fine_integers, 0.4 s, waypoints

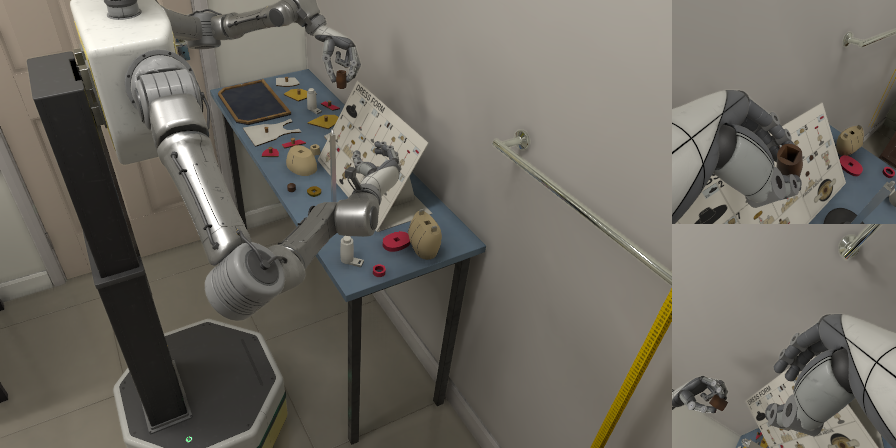R 502 -234 1160, 10 99 -3, 99 -10 4, 37, tips 14 24 134, 26 77 135, 7 77 135, -11 43 71. L 600 112 1181, -20 -50 -84, -92 38 0, 24, tips 15 -29 134, 26 -70 136, 7 -69 135, -11 -47 60. Base. Camera -63 -1262 1916, 32 70 -64, 90 -43 -1
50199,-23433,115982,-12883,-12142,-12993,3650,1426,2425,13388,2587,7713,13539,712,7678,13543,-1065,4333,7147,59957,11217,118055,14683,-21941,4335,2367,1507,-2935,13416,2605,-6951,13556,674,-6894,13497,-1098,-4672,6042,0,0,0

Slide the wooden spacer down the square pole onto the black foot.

50190,-23526,115976,-12890,-12152,-12990,3672,1449,2480,13392,2585,7737,13537,709,7684,13540,-1063,4333,7157,51187,-1121,116132,9700,-24164,2829,879,1706,-4429,13019,2475,-6167,13329,679,-6299,13298,-1097,-4680,6045,2,-1,-2
